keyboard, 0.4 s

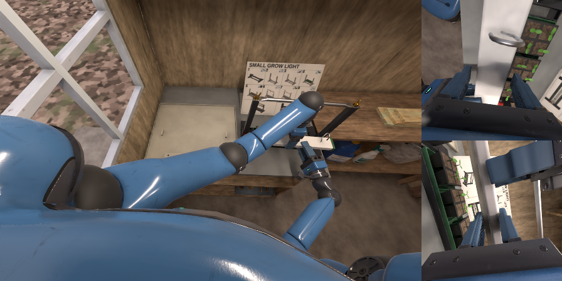R 413 627 345, -16 1 99, 0 -100 1, 30. L 345 606 372, 9 100 -1, 10 0 99, 75. Base. Camera 792, 0 86 51, 100 0 0

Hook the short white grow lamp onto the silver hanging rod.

R> x30 L> a6 r65 s1 i2 q1 l5
